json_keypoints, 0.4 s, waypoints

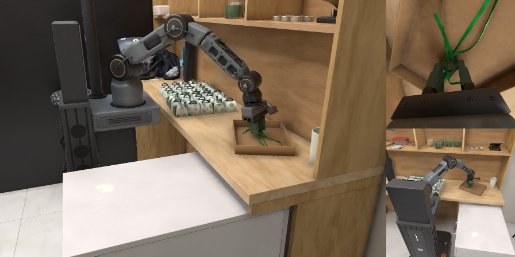R 484 -404 893, 21 -6 -98, -92 -36 -17, 30. Camera -157 -1392 1326, 33 88 -35, 93 -35 0
{"arm": {"points": [458.9, -396.6, 1010.2, 507.2, -395.2, 897.5, 461.1, -413.5, 888.7]}}

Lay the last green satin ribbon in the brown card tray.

{"arm": {"points": [444.9, -385.5, 1068.9, 511.7, -377.0, 959.7, 428.9, -409.7, 944.0]}}
